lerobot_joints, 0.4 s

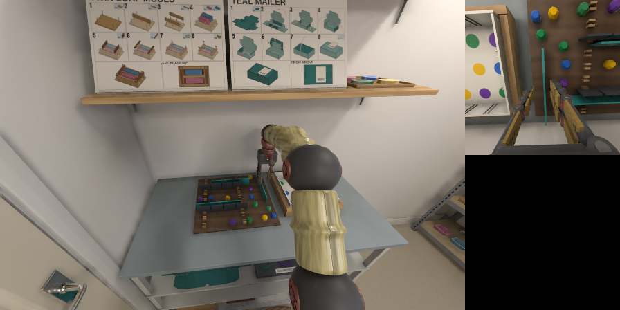R joints 19 19 19 73 0 69 -7, 640 -212 100, 0 1 -100, 21 98 0, 37. Torso joints 36. Base. Camera 61 161 706, 79 -26 -56, -31 -95 0
{"j1.pos": 19.4, "j2.pos": 18.8, "j3.pos": 18.8, "j4.pos": 73.5, "j5.pos": 0.3, "j6.pos": 69.0, "j7.pos": -7.5, "grip.pos": 28, "t1.pos": 35.5, "forward.pos": 0.0, "left.pos": 0.0, "turn_left.pos": 0.0}

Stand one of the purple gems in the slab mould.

{"j1.pos": 13.7, "j2.pos": 19.7, "j3.pos": 18.8, "j4.pos": 72.9, "j5.pos": 0.9, "j6.pos": 68.8, "j7.pos": -2.0, "grip.pos": 28, "t1.pos": 35.5, "forward.pos": 0.2, "left.pos": 0.0, "turn_left.pos": 0.0}
